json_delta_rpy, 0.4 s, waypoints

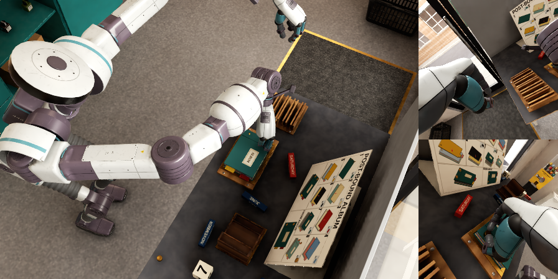R 821 142 910, -1 0 -100, 17 -99 0, 3, tips 24 41 133, 27 73 136, 9 56 79. L 819 476 1124, -1 -1 -100, -97 26 0, 2, tips 21 -41 153, 24 -74 155, 9 -54 92. Base. Camera 845 -683 2372, -14 47 -87, 97 25 -1

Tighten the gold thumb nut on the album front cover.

{"right": {"position": {"x": 1.4, "y": 0.6, "z": -0.6}, "rotation": {"roll": 0.0, "pitch": -0.1, "yaw": 17.3}, "grip": 0.05, "thumb": {"thumb_x": -0.3, "thumb_y": -2.0, "thumb_z": -0.1}, "index": {"index_x": -0.8, "index_y": 1.5, "index_z": -0.2}, "middle": {"middle_x": 0.0, "middle_y": 0.0, "middle_z": 0.3}}, "left": {"position": {"x": 0.2, "y": 0.1, "z": -0.3}, "thumb": {"thumb_x": 0.5, "thumb_y": 0.7, "thumb_z": 0.5}, "index": {"index_x": 0.0, "index_y": 0.1, "index_z": 0.0}, "middle": {"middle_x": 0.0, "middle_y": 0.0, "middle_z": 0.1}}}
